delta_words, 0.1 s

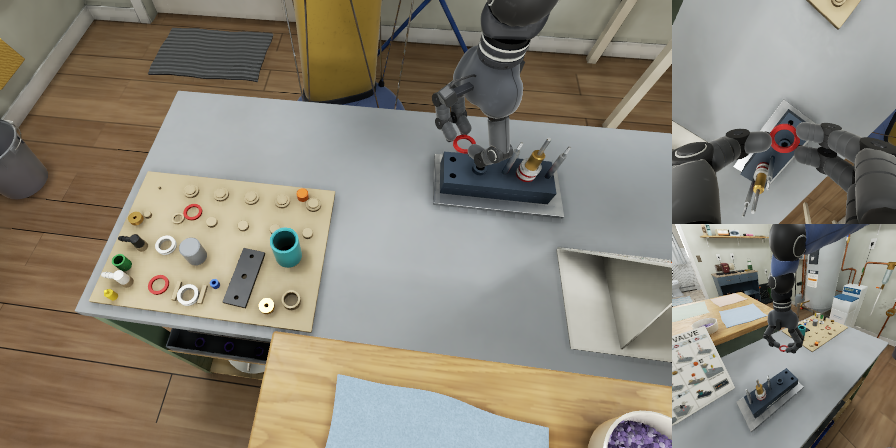R 209 528 445, 0 100 -1, -43 1 90, 27, tips 0 -26 159, 15 23 160, -15 24 160. Base. Camera 704, -2 88 48, 100 2 0

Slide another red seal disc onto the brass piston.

R right 43 up 7 away 6 cw 9 close 15t500505498i500496498m500496498 B500500500
